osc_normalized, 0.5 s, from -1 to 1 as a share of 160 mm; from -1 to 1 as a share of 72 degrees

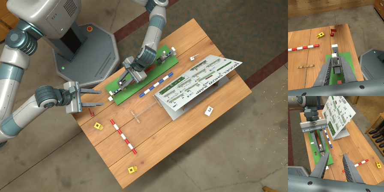R 508 -277 1155, 50 41 -76, 64 -77 1, 44. L 530 -146 977, -24 -59 -77, -93 37 0, 29. Base. Camera 760 -302 2292, -7 12 -99, 85 53 1

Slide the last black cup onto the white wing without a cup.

[0.000, 0.000, 0.000, 0.000, 0.000, 0.000, 0.31, -0.002, 0.000, -0.078, 0.000, 0.000, 0.000, 1.00, 0.000, 0.000, 0.000]
